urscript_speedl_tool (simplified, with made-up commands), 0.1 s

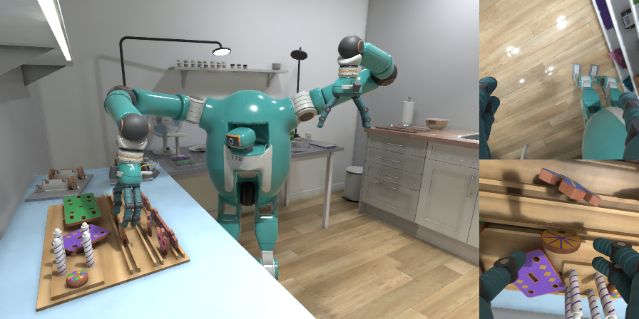R -309 328 687, -18 98 -11, 66 4 -75, 72, tips 0 -45 146, 12 44 147, -12 44 147. L 341 115 923, 0 100 0, -100 0 3, 126, tips 0 75 145, 12 -74 147, -12 -74 147. Base. Camera 414, 0 25 97, 100 0 0

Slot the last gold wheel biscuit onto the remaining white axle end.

right: speedl(in_tool([0.017, -0.002, 0.081, 0.01, 0.00, 0.04]), a=5)
right: rq_move(108)
right: set_thumb([0.000, 0.000, 0.000])
right: set_index([0.000, 0.000, 0.000])
right: set_middle([0.000, 0.000, 0.000])
left: speedl(in_tool([0.000, 0.000, 0.000, 0.00, 0.00, 0.00]), a=5)
left: rq_move(0)
left: set_thumb([0.000, 0.000, 0.000])
left: set_index([0.000, 0.000, 0.000])
left: set_middle([0.000, 0.000, 0.000])
set_base([0.000, 0.000, 0.00])
